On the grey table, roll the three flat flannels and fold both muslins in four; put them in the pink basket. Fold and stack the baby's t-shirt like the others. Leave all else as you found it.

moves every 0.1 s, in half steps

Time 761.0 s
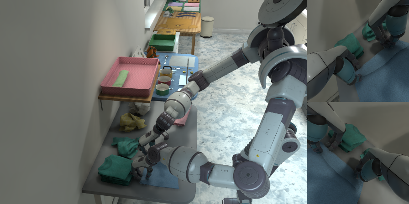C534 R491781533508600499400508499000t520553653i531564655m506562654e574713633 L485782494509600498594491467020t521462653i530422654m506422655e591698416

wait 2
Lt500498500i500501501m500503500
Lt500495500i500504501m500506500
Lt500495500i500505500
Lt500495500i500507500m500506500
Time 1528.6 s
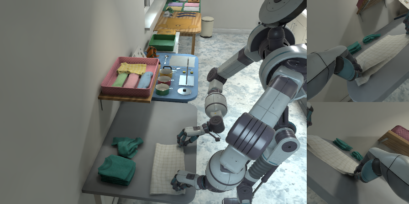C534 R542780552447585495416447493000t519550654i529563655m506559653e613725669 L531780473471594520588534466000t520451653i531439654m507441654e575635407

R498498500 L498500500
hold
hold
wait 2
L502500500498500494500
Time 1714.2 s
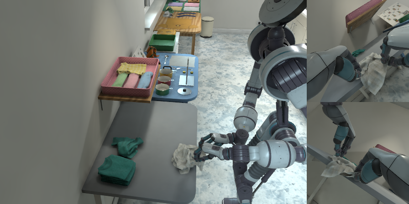C534 R573782546421560490441420493000t520547654i529564655m504561655e678744657 L563774519454587519580550466000t521450652i530435655m506437654e720730489

hold
hold
Li500502499
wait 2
L506502500502502506500t500502501i500498501m500496502e507488455
L514502497505504512500t500524504i501475504m499474505e510474407
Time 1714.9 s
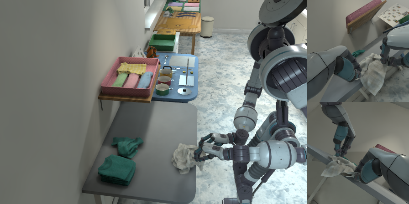C534 R573782546421560490441420493000t520547654i529564655m504561655e678744657 L564774519453586520578552466000t521452653i530433656m506433655e720729487

L518504495505504514500t499550502i501451502m499449503e505464375
L518504495507504514500t501555498i500449499m500450499
L518504497507504516500i499463495m501469497
L520508497507504514500m501483496
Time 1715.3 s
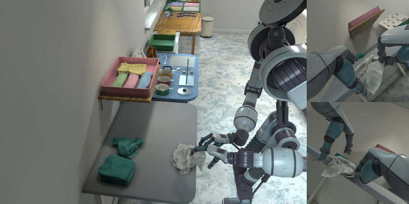C534 R573782546421560490441420493000t520547654i529564655m504561655e678744657 L567774518445580525572561466111t521509653i530376655m506379656e720721461

L518506499507504514500
L518506497507504514500m500495499
L516510499505504514500e414454362
L512512499505504512500e414464390
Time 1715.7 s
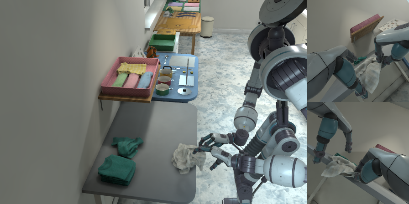C534 R573782546421560490441420493000t520547654i529564655m504561655e678744657 L571776518439573530566568467118t522512652i530374655m506372655e707712432

L510514503505504510500e427476423
L512514503505504508500
L512514505505504510500
L512516503505504510500
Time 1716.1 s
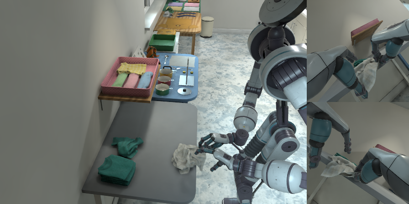C534 R573782546421560490441420493000t520547654i529564655m504561655e677744657 L573778519435568534560574469118t522512652i530374655m506372655e695708419

L510512503505504510500
L512514503505504508500
L512514503505504510500
L512514503505504510500
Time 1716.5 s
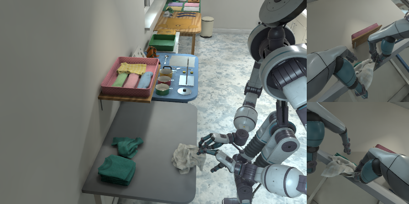C534 R573782546421560490441420493000t520547654i529564655m504561655e678744657 L575781519431562538554578470118t522512652i530374655m506372655e688707416

L510514503507504510500
L508514503507504508500
L504516506504504506500
L499514508502502506500
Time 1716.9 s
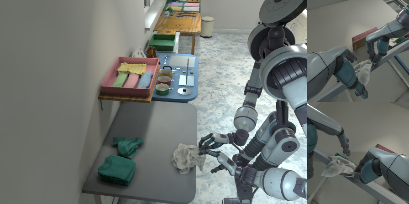C534 R573782546421560490441420493000t520547654i529564655m504561655e678744657 L577783520429557541549582471118t522512652i530374655m506372655e683709415

L497516508502502504500
L495516508502502504500
L494516506502502504500
L494516506502502504500e478514504
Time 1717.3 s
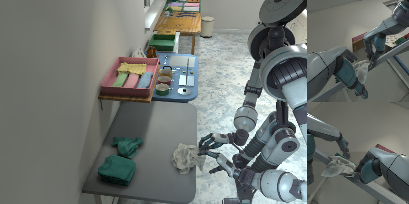C534 R573782546421560490441420493000t520547654i529564655m504561655e678744657 L576786522427554543546584472118t522512652i530374655m506372655e680712417

L494516506502502504500
L495516508502502504500
L495516508502502504500
L496516506502502502500e472510500
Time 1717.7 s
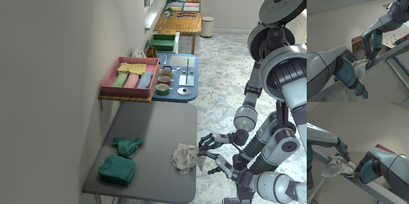C534 R573782546421560490441420493000t520547654i529564655m504561655e678744657 L575790524427551545543586473118t522512652i530374655m506372655e677715418

L496510504502502502500e476504496
hold
hold
hold
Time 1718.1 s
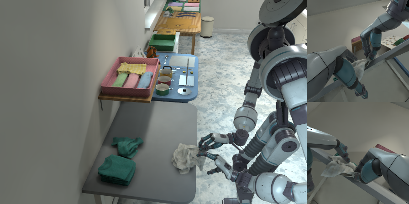C534 R573782546421560490441420493000t520547654i529564655m504561655e677744657 L574790524427550546542587474118t522512652i530374655m506372655e673716418

L492500503
L482502503
L478502506
L480502505500500502500e478508500
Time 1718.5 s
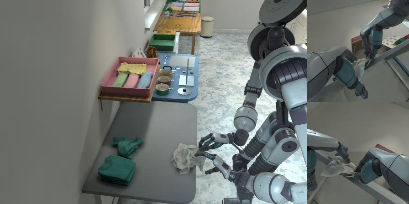C534 R573782546421560490441420493000t520547654i529564655m504561655e678744657 L571791525427550546542587474118t522512652i530374655m506372655e672717418

L478502506e470506498
L478502506e470506498
L476500506
L482504505t500499501i500499500m500501500
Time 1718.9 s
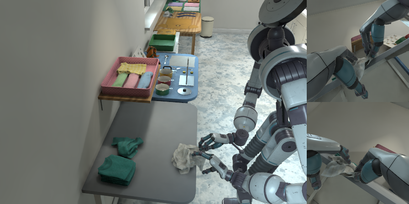C534 R573782546421560490440420493000t520547654i529564655m504561655e678744657 L567791526426549546542587474118t522512652i530374655m506372655e667718418

L478498506
L478498504t500499500
L478498504
L478498502
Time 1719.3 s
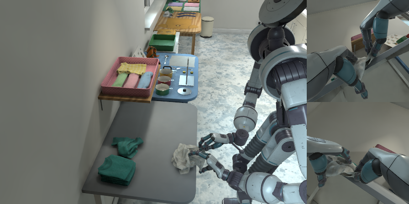C534 R573782546421560490441420493000t520547654i529564655m504561655e678744657 L562791527426549546542587474117t522511652i530373655m506373655e664720419

L478498502
L480498501t500498501i500501500m500501500
L490494501t500495501i500504500m500505500
L500490500i500505500
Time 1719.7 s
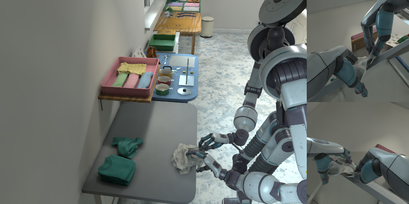C534 R573782546421560490441420493000t520547654i529564655m504561655e678744657 L559790527426549546542587474110t522507654i530377655m506376655e662720419

L506488498500500498500t500497500i500504500m500505500
L508490497t500496500i500505500m500506500
L510490497498500498500t500493500i500507500m500508500
L510492497498498496500t500491500i500509500m500509500
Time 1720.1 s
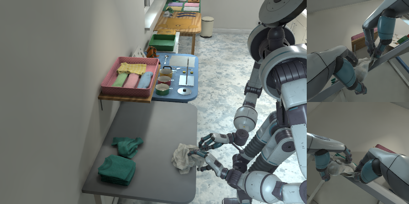C534 R573782546421560490441420493000t520547654i529564655m504561655e678744657 L561788527427551545543586473095t522500654i529385655m506384655e664719418

L510492495498498496500t500491500i500504500m500505500
L512492495498498496500t499498500i500504500m500505500
L512492495496498496500t499498500i500504500m500504500
L512492497498498496500t500496500i500505500m500505500e520490495
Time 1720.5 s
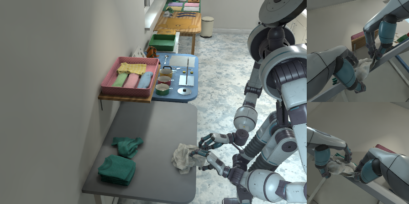C534 R573782546421560490441420493000t520547654i529564655m504561655e678744657 L563786526428554543546584472083t521494654i529391655m506391655e666716416

L514494495498498496500t500492500i500507500m500507500e520490497
L512494495498498496500t500491500i500509500m500509500e518490495
L512494495498498496500t500492500i500504500m500505500e516490495
L514496497498500496500t500499500i501504500m500505500e516490495
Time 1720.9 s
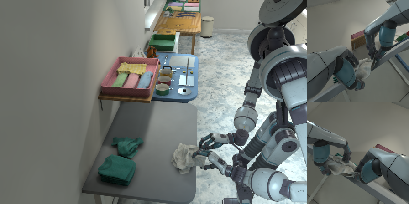C534 R573782546421560490440420493000t520547654i529564655m504561655e678744657 L566785525429557542549582471065t521485654i529399655m506399655e670714415

L512492497498500496500t500499500e516490495
L512494495498498496500t500496500i500504500m500504500e516490495
L512496495498498496500t500492500i500505500m500505500
L508492495t500491500i500505500m500505500
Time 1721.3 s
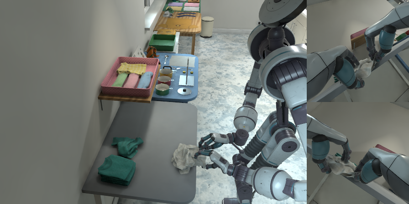C534 R573782546420560490441420493000t520547654i529564655m504561655e678744657 L568784524430559540551580470055t521480654i530404655m506405655e673712414

L510496497500498498500t500496500i500505500m500505500
L508496495t500500499i500501500m500501500
L508496497500498498500t500494498i500505499m500503499
L508496495498498500500t500499500i500502500m500501500
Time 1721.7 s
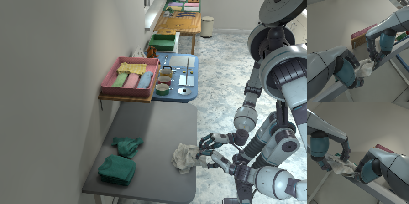C534 R573782546421560490441420493000t520547654i529564655m504561655e678744657 L570783523431560539553580471045t521474653i530409654m506409654e675711414

L506498498t500497500i500503500m500502500
Lt500501500i500499500m499500500
Lt500501500
Lm500499500
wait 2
L502498500t500498500i500501500m500502500
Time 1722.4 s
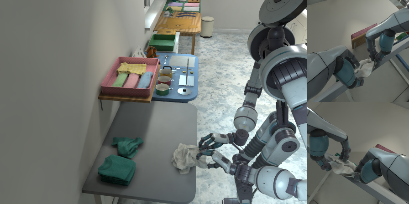C534 R573782546421560490441420493000t520547654i529564655m504561655e678744657 L570783523430560539552580470046t521475653i530409654m506409654e676711414

L504498498t500495500i500504500m500505500
L504500498
L504502498t500496500i500504500m500505500
L504502498t500497500i500504500m500505500
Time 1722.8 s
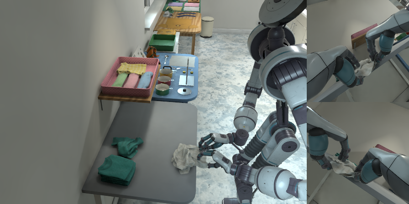C534 R573782546421560490441420493000t520547654i529564655m504561655e678744657 L571783522430560539552580470036t521470653i530413654m506414654e676710413

L504500498t500497500i500504500m500505500
L504500498t500496500i500504500m500505500
Lt500496500i500504500m500505500
L504500500t500496500i500504500m500504500
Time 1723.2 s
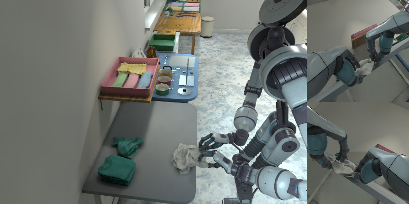C534 R573782546421560490441420493000t520547654i529564655m504561655e678744657 L572783522430560539552580470026t522466653i530418654m506421654e676710413

L504500500t500496500i500504500m500504500
L504500498t500496500i500504500
Lt500496500i500504500m500503500
L502500498t500496500i500504500m500505500
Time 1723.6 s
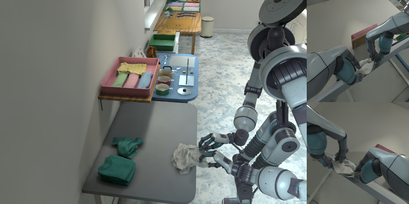C534 R573782546421560490441420493000t520547654i529564655m504561655e678744657 L572783522430560539552580470017t522461653i530423654m506425654e676709412

L504502498t499496500i500504500m500505500
L504504498t499496500i500505500m500505500
L504504498t500496500i500505500m500505500
Lt500495500i500505500m500505500
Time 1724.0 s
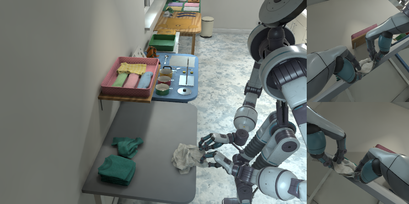C534 R573782546421560490441420493000t520547654i529564655m504561655e678744657 L573784521430560539552580470006t521456653i530429655m506431655e676709412

Lt500495500i500505500m500505500
Lt500495500i500505500m500505500
Lt500495500i500505500m500505500
Lt500495500i500506500
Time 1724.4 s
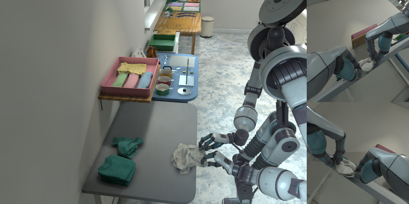C534 R573782546421560490441420493000t520547654i529564655m504561655e678744657 L573784521430560539552580470000t521452654i530434655m506437655e676709412

Lt500493500i500506499
Lt501490497i499507497m500504498
Lt502477492i499516494m501507496
Lt504466485i498524490m501511494
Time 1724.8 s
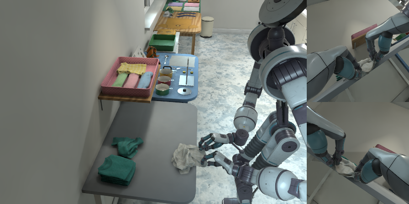C534 R573782546421560490441420493000t520547654i529564655m504561655e678744657 L573784521430560539552580470000t521451654i530435655m506438655e676709412

Lt504464484i498525489m501512494
hold
hold
hold
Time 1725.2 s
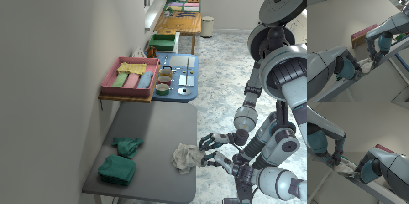C534 R573782546421560490441420493000t520547654i529564655m504561655e678744657 L573784521430561538553580470000t520449654i531437655m504439655e676709412

hold
hold
hold
hold
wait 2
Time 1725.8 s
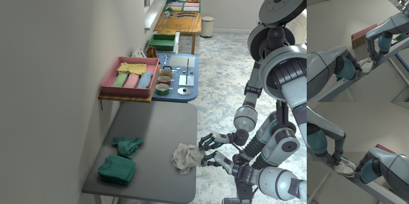C534 R573782546421560490441420493000t520547654i529564655m504561655e678744657 L573784521430560539552580470000t519449654i531438655m504439655e676709412

L496490498498498494500
L492482497495496490500
L490476495493494488500
L492476495493494488500
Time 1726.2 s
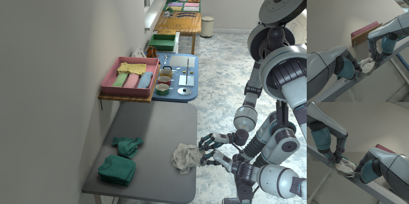C534 R573782546421560490441420493000t520547654i529564655m504561655e678744657 L572781520433565535557576469000t519449654i531438655m504439655e679707412

L492476495493494488500e547496515
L489478493493494488500
L483482493493494484500
L478484496493494482500
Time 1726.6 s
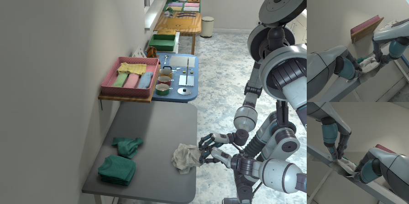C534 R573782546421560490441420493000t520547654i529564655m504561655e678744657 L570777519438573530565569468000t519449654i531438655m504439655e689708416

L478484498493496484500e530516530
L480484499493496486500e479500489
L476486498493496484500e429486453
L472488496493494482500
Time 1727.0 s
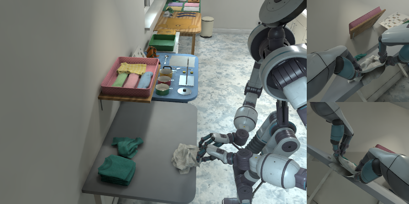C534 R573782546420560490441420493000t520547654i529564655m504561655e677744657 L565774519446580525573560467000t519449654i531438655m504439655e687709416

L480494495493496484500
L490494497493498490500
hold
hold
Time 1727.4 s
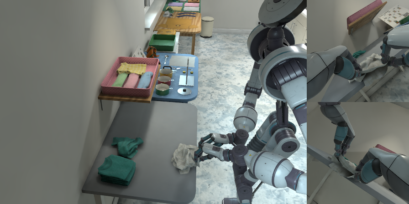C534 R573782545420560490441420493000t520547654i529564655m504561655e677744656 L563774518452585521578552466000t519449654i531438655m504439655e675706409

hold
hold
hold
L492500499505498510500
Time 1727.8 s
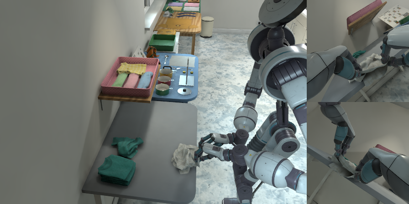C534 R573782545420560490441420493000t520547654i529564655m504561655e677744656 L563773518452585521578552466000t519449654i531438655m504439655e675706409

L488498499507500520500
L490500499510500523500
L490500499510500523500e612552607
Rm503489494 L494506496507498518500
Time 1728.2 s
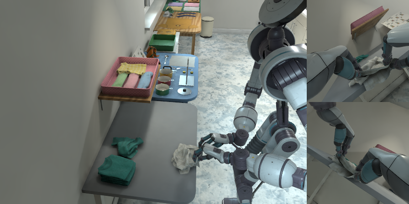C534 R573782545420560490441420493000t520547654i529564655m504561655e677744656 L561773519441576526570565470000t519449654i531438655m504439655e693714424

L500512494505498514500e552524561
L502516494503498512500e509504511
L504516496503500512500e470490468
L504512496505500512500
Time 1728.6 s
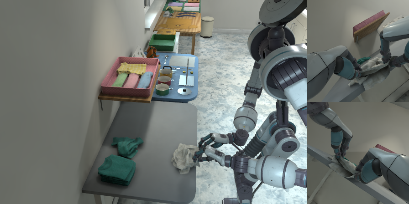C534 R573781546420560490441420493000t521547654i529564655m505562655e677744656 L561775519434570528564571472000t519449654i531438655m504439655e696716429

L506514496505500510500
L504512498505500510500
L506512498503500508500
L508512497502500506500
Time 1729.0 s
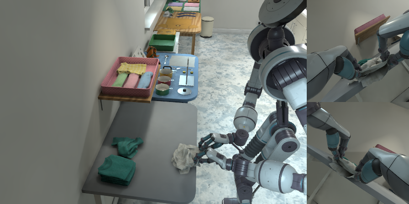C534 R573782546420560490441420493000t521547654i529564655m505562655e678744656 L562777519430565530560576475000t519449654i531438655m504439655e689714422

L508512499502500504500
L508512499502500504500
L506512500502500504500
L502510500500502504500
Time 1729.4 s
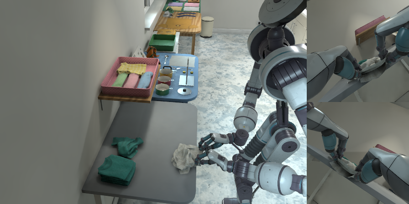C534 R573782546420560490441420493000t521547654i529564655m505562655e678744657 L563779518428563531558578476000t519449654i531438655m504439655e687714421

L494506500
L488502501
L488502501
L488502501
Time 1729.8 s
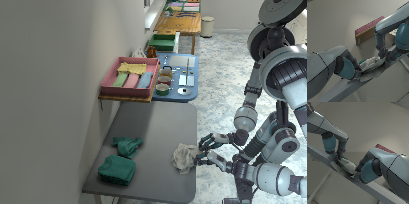C534 R573782546421560490441420493000t521547654i529564655m505562655e678744657 L561780519428562531557579475000t519449654i531438655m504439655e685715421

L490502501
L492500501
hold
hold
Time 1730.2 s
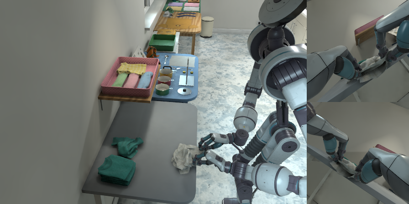C534 R573782546420560490441420493000t521547654i529564655m505562655e677744656 L560780519428562531557578475000t519449654i531438655m504439655e684716421

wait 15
Le487496491
Le471492482
L496500498500498500500e464490476
R498498502502500498500 L494492500498498496500e483492485
